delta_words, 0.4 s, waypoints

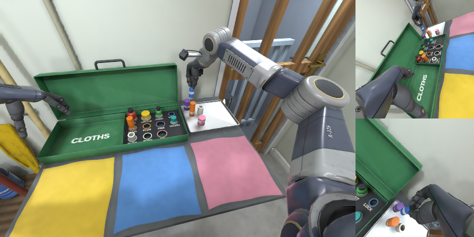R 68 337 602, 0 100 0, -36 0 93, 6, tips 16 36 124, 24 58 125, 6 55 125, -10 42 56, -22 42 51. L -386 297 313, 0 100 -1, -55 0 -84, 96, tips 15 12 123, 21 -106 124, 4 -106 125, -13 -107 122, -28 -104 102. Base. Head -12 42. Camera 500, 0 67 74, 100 0 0

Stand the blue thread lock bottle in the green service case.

R left 61 near 47 cw 9 close 6t501516494i498491497m499492496r500500500l500500500 B500499500 E500501
